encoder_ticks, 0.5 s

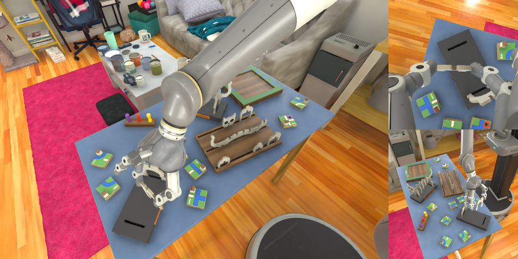R joints -3 52 44 98 -7 33 4, 485 479 169, -15 55 -82, 96 29 2, 53, tips 0 -38 175, 30 100 175, 0 38 177, -30 100 175. Torso joints 788. Camera 255 455 638, 56 -29 -77, -50 -86 -4
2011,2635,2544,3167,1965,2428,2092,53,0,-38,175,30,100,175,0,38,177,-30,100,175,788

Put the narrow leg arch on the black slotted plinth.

1898,2766,2545,2920,1832,2682,1894,38,0,-10,166,30,99,175,0,-7,161,-30,99,175,788
